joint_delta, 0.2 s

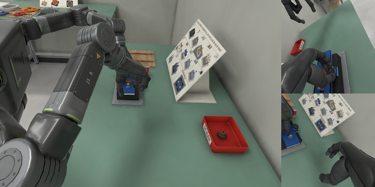R joints 96 56 -61 117 76 -88 42, 482 -209 187, 0 0 -100, 96 28 0, 56, tips 15 12 125, 24 82 125, 6 82 125, -10 40 66, -21 39 59. L joints 100 35 -88 98 106 -59 -21, 480 25 88, -1 0 -100, -15 99 0, 19, tips 19 -30 124, 24 -64 125, 6 -62 125, -10 -41 58, -21 -41 52. Torso joints 213. Base. Camera 378 -688 557, 22 76 -62, 97 -24 4

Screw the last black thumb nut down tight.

R499501500501500500501501t500500500i500500500m500500500r500500500l500500500 L492497511492515486466485t498468487i497518494m499514494r500500500l500500500 B500500500
